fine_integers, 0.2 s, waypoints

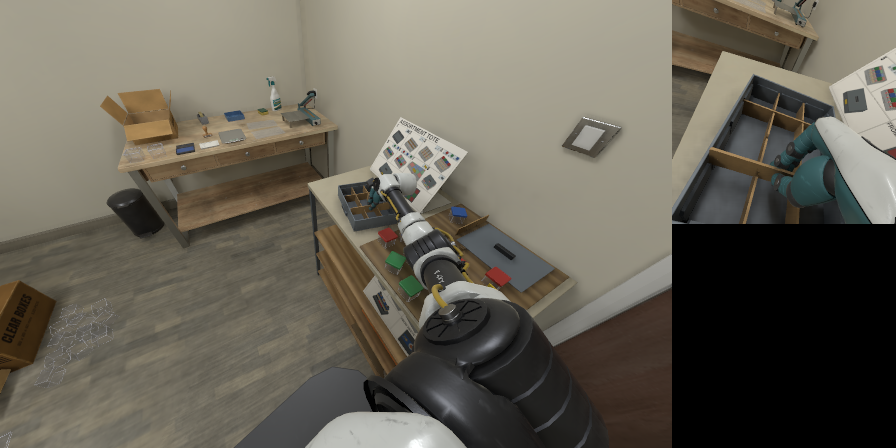R 528 -638 62, 17 19 -97, 83 -56 4, 0, tips 15 39 124, 24 51 126, 6 54 125, -10 43 56, -22 42 50. Base. Head -40 43. Camera 61 -59 661, 55 -46 -69, -64 -77 1
52810,-63830,6183,-26770,-14305,-3726,0,1488,3871,12392,2389,5077,12578,620,5371,12483,-996,4299,5599,-2204,4198,5045,0,0,0,-6899,7544

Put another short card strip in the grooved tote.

52856,-63807,5013,-26768,-14307,-3810,0,1762,5101,11992,2353,4959,12438,612,4886,12308,-1012,4278,5592,-2136,4114,5084,9,4,1,-6895,7544
